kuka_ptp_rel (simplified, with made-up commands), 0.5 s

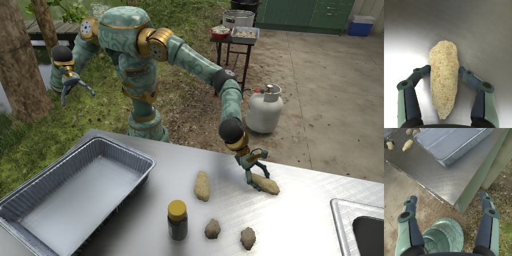R joints 39 22 -33 139 50 -89 114, 338 18 1027, 42 68 -60, 76 -62 -17, 83, tips 0 -50 96, 0 49 97. L joints -9 70 18 76 -150 64 -24, 311 649 919, 22 69 -69, 96 -28 2, 37, tips 0 20 96, 0 -28 96. Torso joints 377. Camera 767 658 1436, -70 -35 -62, -45 89 1

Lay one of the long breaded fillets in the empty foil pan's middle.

R: PTP_REL {A1 -0.12, A2 0.14, A3 0.14, A4 0.16, A5 0.11, A6 0.05, A7 -0.03}
L: PTP_REL {A1 -0.86, A2 3.88, A3 3.70, A4 8.25, A5 2.72, A6 9.76, A7 1.72}
L: GRIP(21.1)
L: SET_index({index_x 0.0, index_y -1.4, index_z 0.7})
